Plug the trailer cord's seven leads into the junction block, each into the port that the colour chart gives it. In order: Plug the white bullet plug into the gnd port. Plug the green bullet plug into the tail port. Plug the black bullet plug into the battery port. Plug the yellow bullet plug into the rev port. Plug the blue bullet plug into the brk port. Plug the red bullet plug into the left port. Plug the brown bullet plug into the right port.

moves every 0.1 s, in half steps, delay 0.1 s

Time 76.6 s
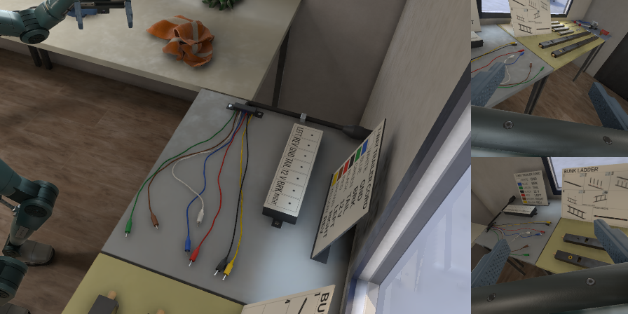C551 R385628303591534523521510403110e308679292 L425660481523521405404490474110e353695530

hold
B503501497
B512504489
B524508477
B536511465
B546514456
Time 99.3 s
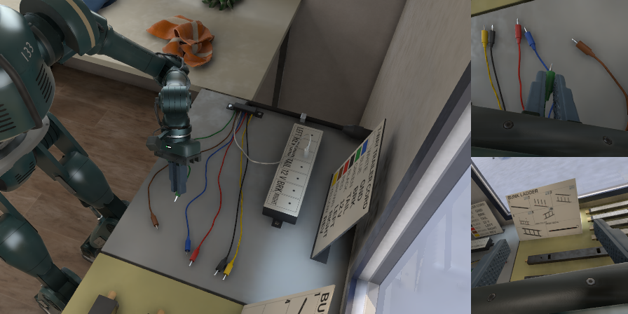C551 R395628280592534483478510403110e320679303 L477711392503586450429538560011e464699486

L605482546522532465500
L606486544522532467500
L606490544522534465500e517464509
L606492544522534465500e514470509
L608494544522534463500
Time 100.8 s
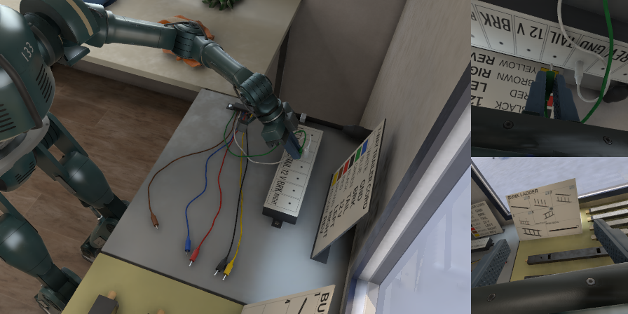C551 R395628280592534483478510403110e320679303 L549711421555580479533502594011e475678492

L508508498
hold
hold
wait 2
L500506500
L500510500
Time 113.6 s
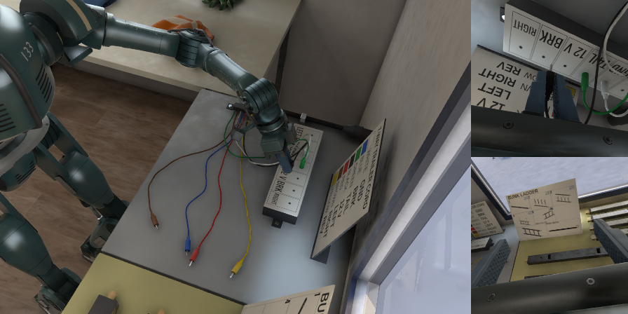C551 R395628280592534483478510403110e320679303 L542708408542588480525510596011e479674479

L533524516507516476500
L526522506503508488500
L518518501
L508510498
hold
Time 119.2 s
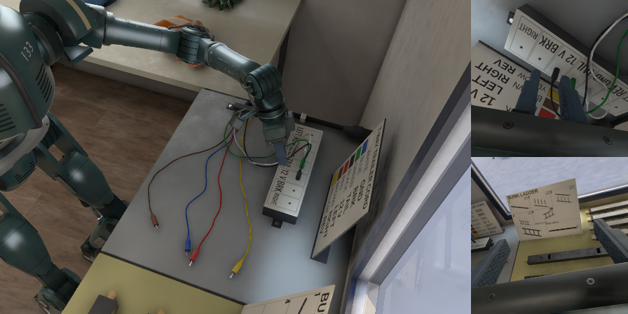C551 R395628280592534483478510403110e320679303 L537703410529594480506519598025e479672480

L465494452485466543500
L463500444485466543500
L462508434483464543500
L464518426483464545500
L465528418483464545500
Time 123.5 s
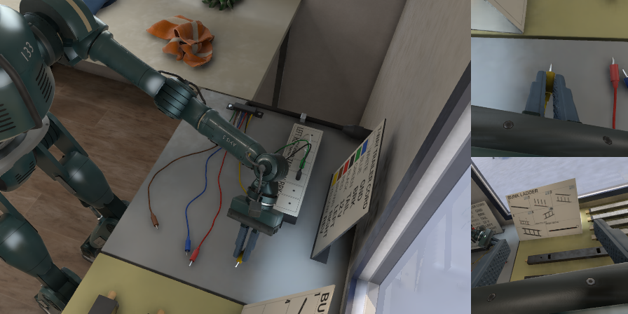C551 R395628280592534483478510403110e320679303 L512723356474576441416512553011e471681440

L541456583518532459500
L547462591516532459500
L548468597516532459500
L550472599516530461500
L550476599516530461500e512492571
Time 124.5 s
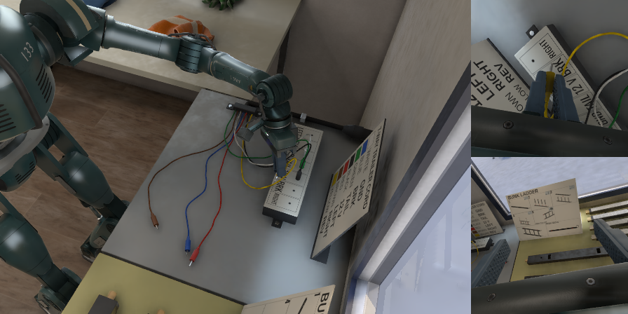C551 R395628280592534483478510403110e320679303 L536707405518594472478531592011e479674476

L554500595516530459500
L553506589517532457500
L549510583517532457500
L546514569517530457500
L541518555516528459500
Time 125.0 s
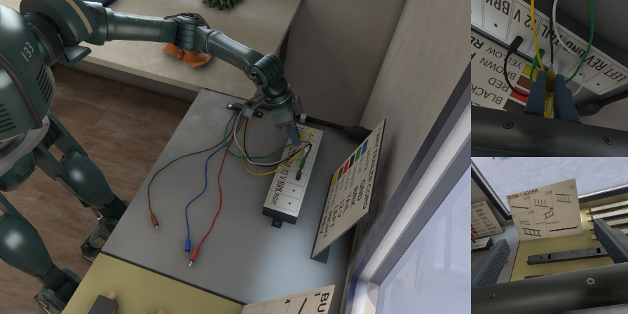C551 R395628280592534483478510403110e320679303 L550708430546586478516517597011e474673497

L536522538514524469500
L531524526509516479500
L525522512503508490500
L518518503
L508510498500500500500
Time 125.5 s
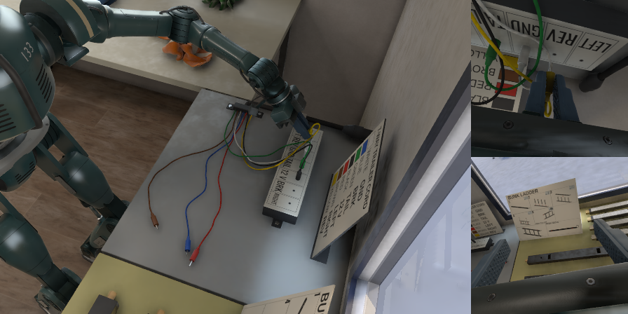C551 R395628280592534483478510403110e320679303 L559713440562575476535500594011e470674505

L502502498
hold
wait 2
L500504500
L500510500
L500512500
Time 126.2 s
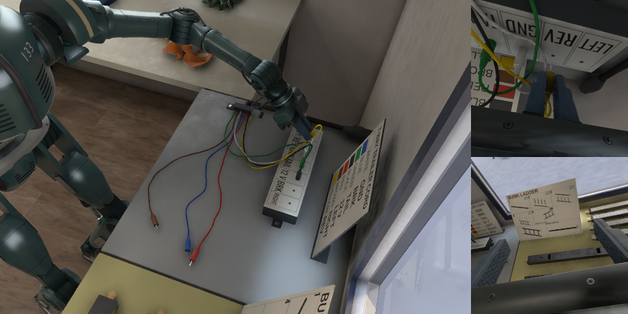C551 R395628280592534483478510403110e320679303 L560714440562574476535500594011e471674504

L500510500
L500508500
L500506500
L500506500
L500508502
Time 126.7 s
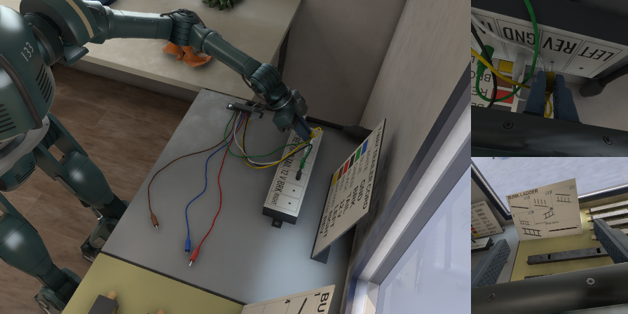C551 R395628280592534483478510403110e320679303 L560717440562574476535500594011e470675504

L500510502
L498512502
L500510502502500502500
hold
hold
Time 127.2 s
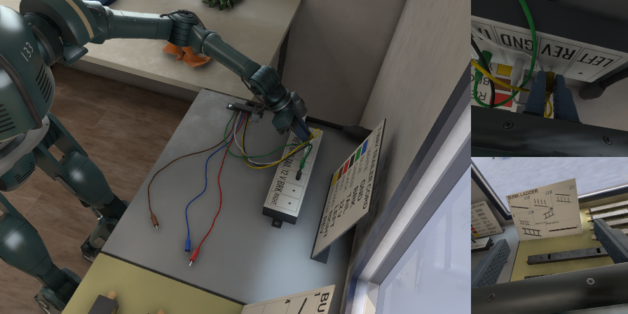C551 R394628280592534483478510403110e320679303 L560719440562574476536500593011e470676504

L500504502
L500506502
L498512502
L498518502
L498524504502500504500
L498532504
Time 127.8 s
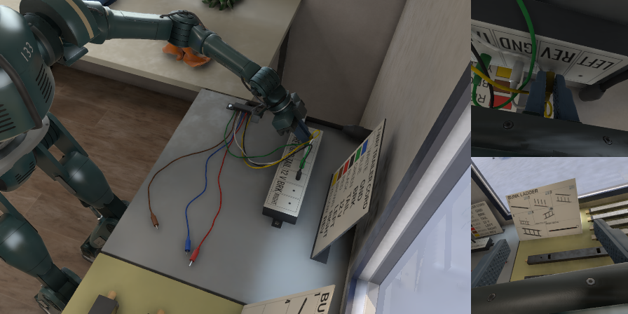C551 R394628280592534483478510403110e320679303 L560720440562574476536500593011e470676504

L496538506504500506500
L496542506
L496546506506498508500
L496548506
L496550506
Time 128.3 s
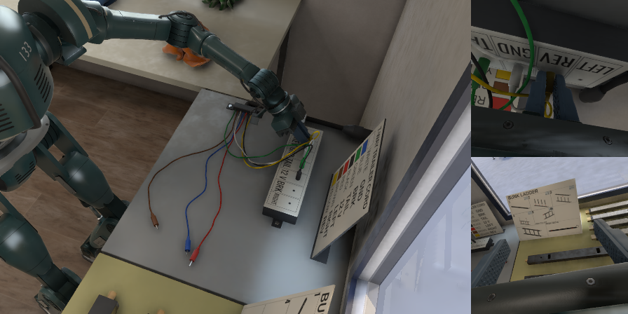C551 R394628280592534483478510403110e320679303 L560721440563574476536500593011e470677504

hold
hold
L498536506506500508500
L498524504504500508500
L500514502502500506500
L500506500502500502500
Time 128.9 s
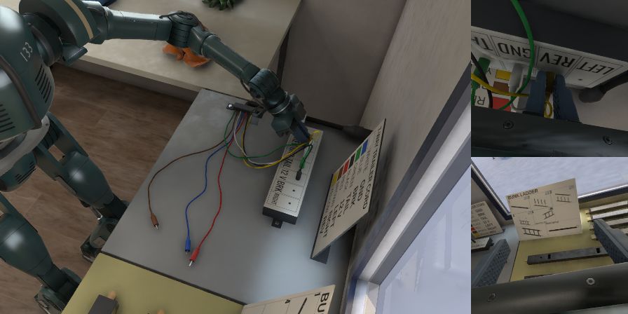C551 R394628280592534483478510403110e320679303 L560721440563574476536500593011e470677504

L502500500
L502496500500500500500
hold
hold
L500500500500500500500
L500504500500500500514
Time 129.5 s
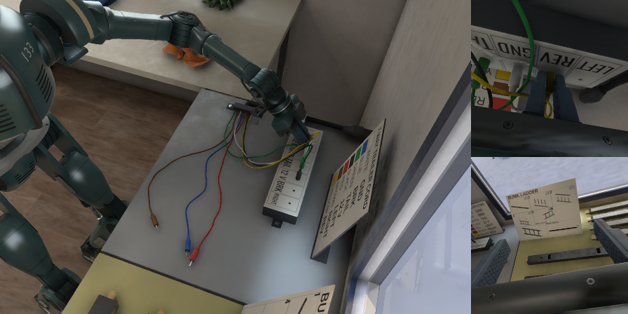C551 R395627280592534483478510403110e320679303 L560721440562574476536500593011e470676504

hold
hold
hold
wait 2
L494494502
L486482505500498502500
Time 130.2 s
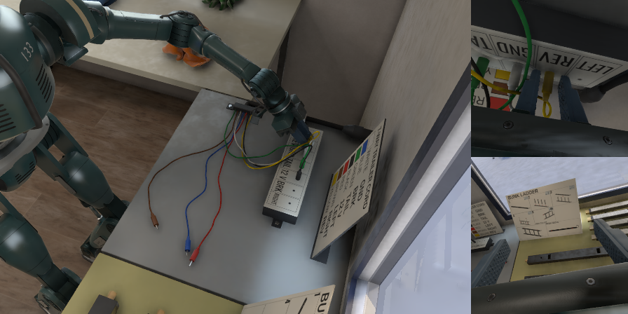C551 R395628280592534483478510403110e320679303 L560721440563574476536500593025e470676504

L475462509498496504500
L463446508495492510500
L458446503487482521500
L456454497478470533500e502490502
L452464491474464539500
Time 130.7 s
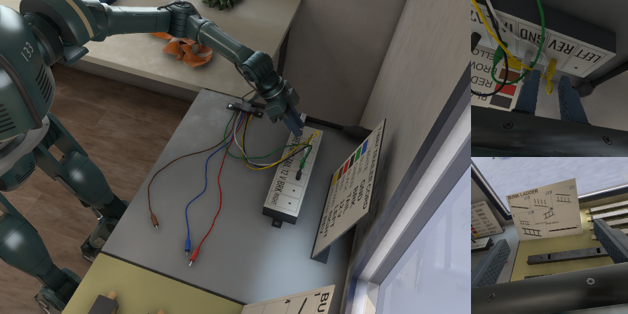C551 R395628280592534483478510403110e320679303 L551710441556579476525511596025e469672509

L449470483474464541500
L445474475474466541500
L442480466474466541500
L436486460474464539500
L433492452474464539500
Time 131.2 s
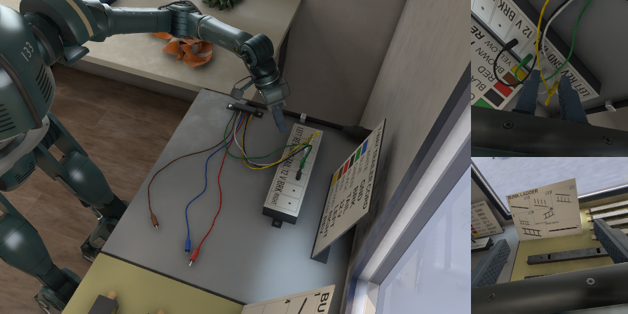C551 R395628280592534483478510403110e320679303 L537703435533589470485537592025e470671507

L427498444474464541500
L424504435474464541500
L422508429474466539500
L420512423472466538500
L421518419472464538500
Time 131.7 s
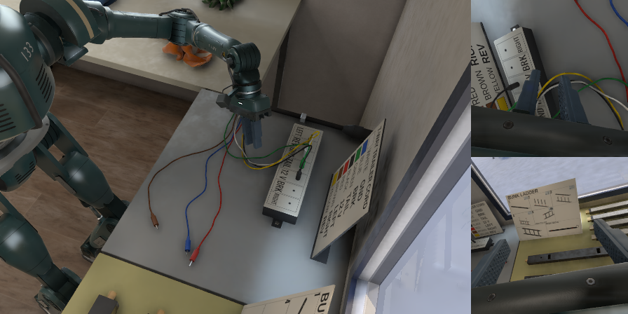C551 R395628280592534483478510403110e320679303 L517703418513588455443544570025e470675504

L419522415474464539500
L421526413476466539500
L425528413474466539500
L429534414474466539500
L433536416474466539500
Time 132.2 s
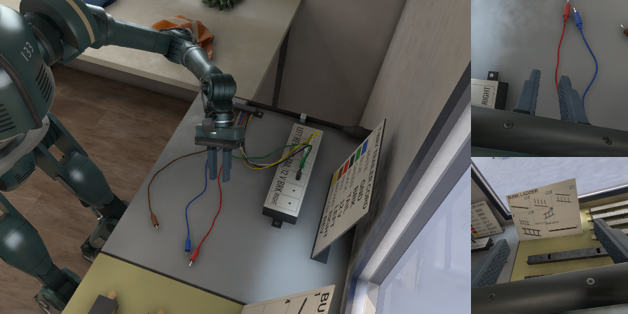C551 R395628280592534483478510403110e320679303 L496709395501577437412531536025e468686498

L439540420474466539500
L446542425474466537500e458568469
L460542437478470533500
L473540450482476527500
L486534467489486515500
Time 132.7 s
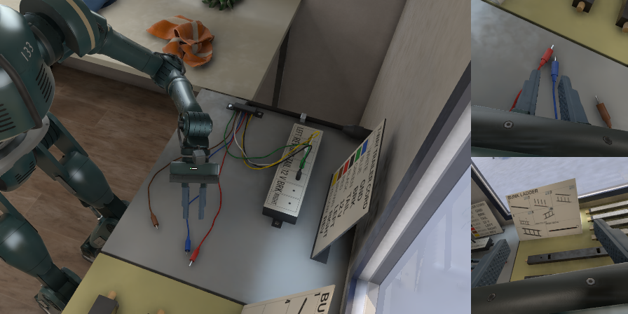C551 R395628280592534483478510403110e320679303 L483720376499561421400504504025e460702489

L491526479
L496514492
hold
hold
L500502496500500498494
L499506488
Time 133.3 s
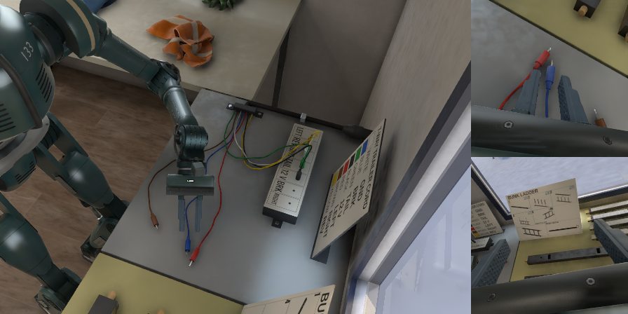C551 R395628280592534483478510403110e320679303 L481724372500558419400499500025e456706486

L495512480
L493518478
L495520480
L497520484
L499518488
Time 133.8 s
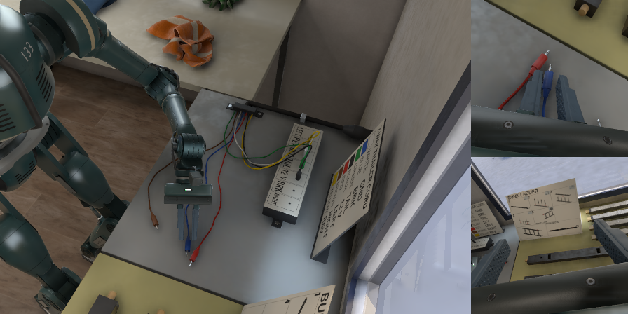C551 R395628280592534483478510403110e320679303 L480728367500558419400500500019e455708482

L498516494
L500512498
L500508498
hold
hold
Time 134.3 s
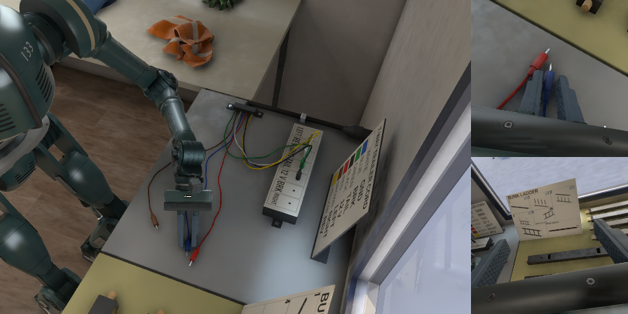C551 R394627280592534483478510403110e320679303 L480731366500558418400500500019e455709481

L500504500502500500481
hold
hold
hold
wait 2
L500494500
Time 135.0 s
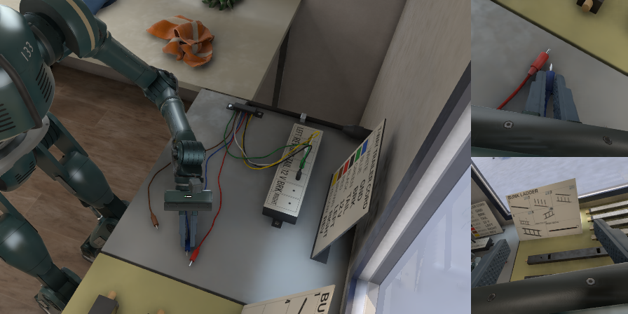C551 R395628280592534483478510403110e320679303 L480731366500558419400500500011e455709481

L502482502502502498500
L508468504507512488500
L515462509515522479500
L527458514520530471500
L535456520522534467500
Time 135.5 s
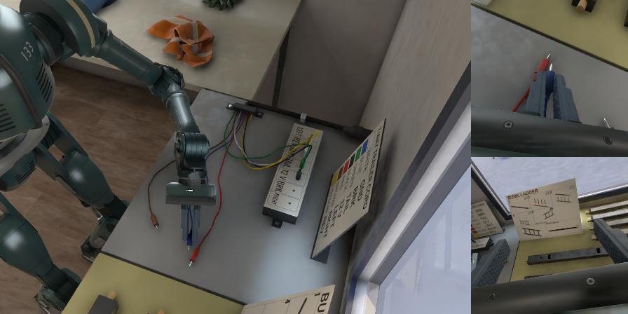C551 R395628280592534483478510403110e320679303 L482725367498565424401511511011e459705480

L541458526524536465500
L546460529524536463500
L550464533524536463500
L556466535526536465500
L558468537526536465500
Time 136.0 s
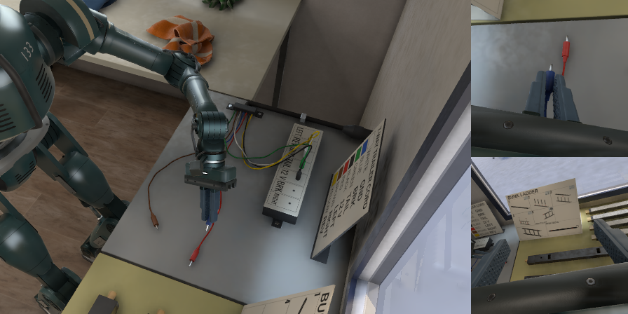C551 R395628280592534483478510403110e320679303 L494714375500580441419534547011e472691477

L560472540524536465500
L564478542522534465500
L566480542524534463500
L566484540524536463500
L566486540524536463500
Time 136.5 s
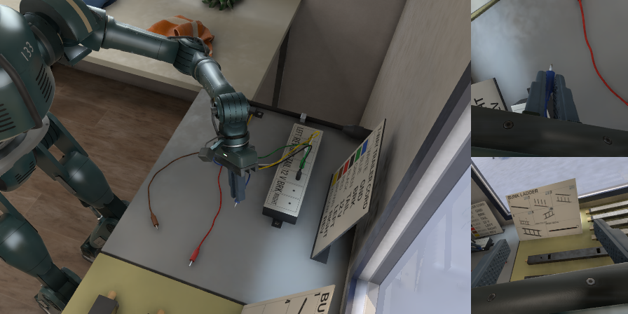C551 R395628280592534483478510403110e320679303 L511708386512590459452542577011e478678476

L566492540524536463500
L564494538524536463500
L560500534524536465500
L558502532524536465500
L556506527524536463500
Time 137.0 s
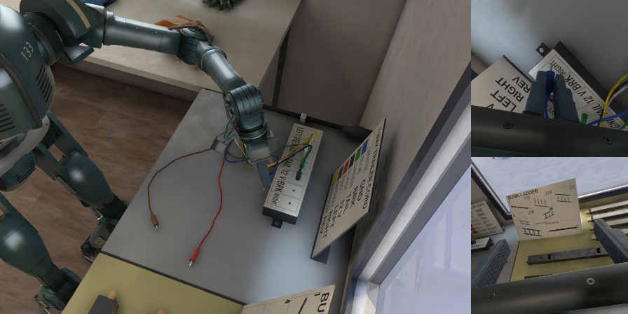C551 R395628280592534483478510403110e320679303 L527706396530591473494531595011e480671478

L553510523524534463500
L547514519524534465500
L541516512522534467500
L536520508518526473500
L532524506511516483500
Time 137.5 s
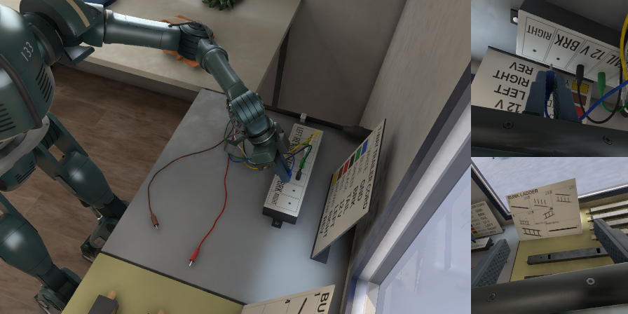C551 R395628280592534483478510403110e320679303 L540710401551584479530506595011e480669480

L524522501507508490500
L516516499
L508508498
hold
hold
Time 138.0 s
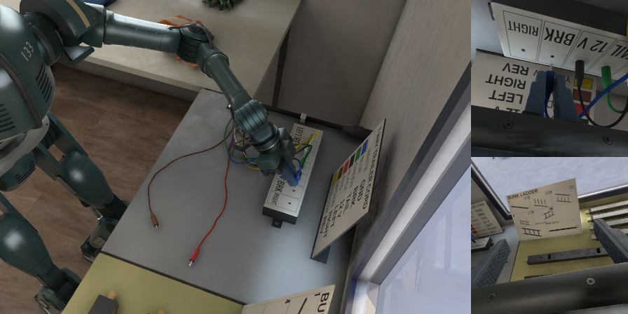C551 R395628280592534483478510403110e320679303 L545714401555581480535500594011e480670479

L500506498
L500510498
L500510500
L500508500
L500508500
L500508500
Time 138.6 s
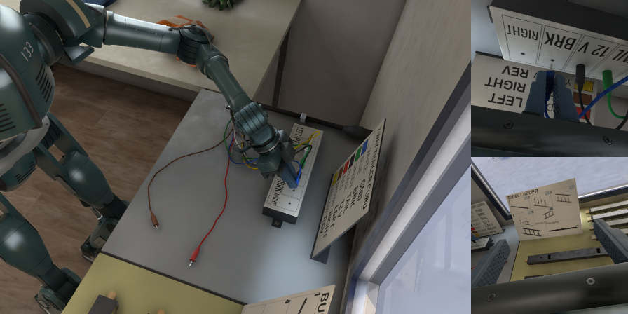C551 R395628280592534483478510403110e320679303 L545716401555581480535500594011e480671479

L500506500
L500506500
L500510500500502502500
L498512502
L498510502
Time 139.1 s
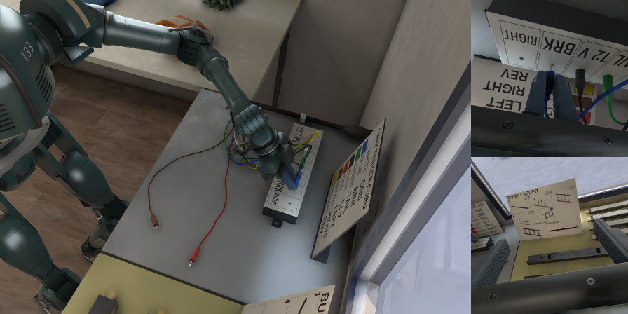C551 R395628280592534483478510403110e320679303 L545718401554581479535500594011e480672479

hold
hold
hold
L498510500
L498518502502500504500
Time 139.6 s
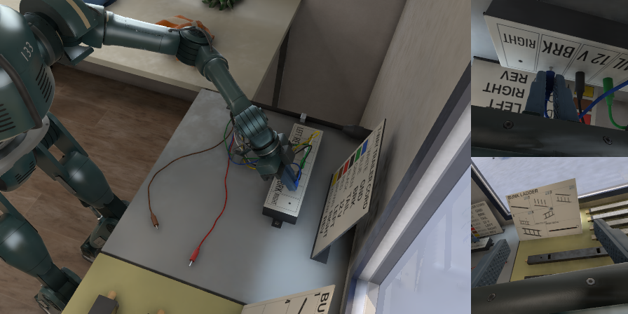C551 R395628280592534483478510403110e320679303 L545719401554581479536500593011e480672479

L498526502
L496534504504500504500
L496538504504498506500
L496542504
L496546506504500508500
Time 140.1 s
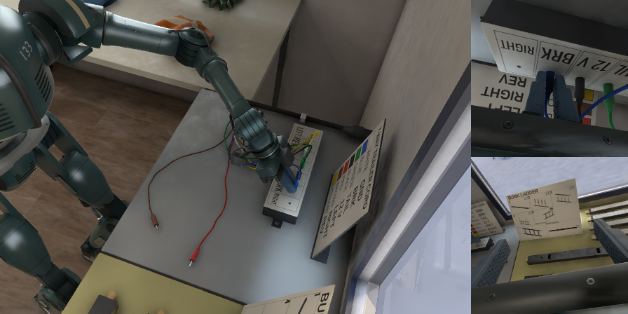C551 R394627280592534483478510403110e320679303 L545721401555581479535500594011e479673478

L496548506
L496550506505500510500
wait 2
L496536504506500508500
L498524502504500506500
L500514500e496508498
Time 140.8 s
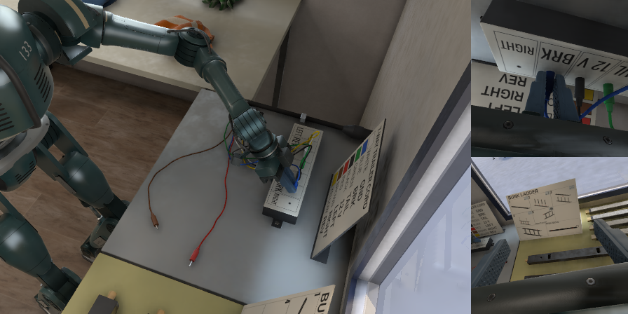C551 R394628280592534483478510403110e320679303 L545721401556580479535500593011e479673479

L500504500502500504500
L500500498500500502500
L500496498500500500500
hold
L500494498
hold
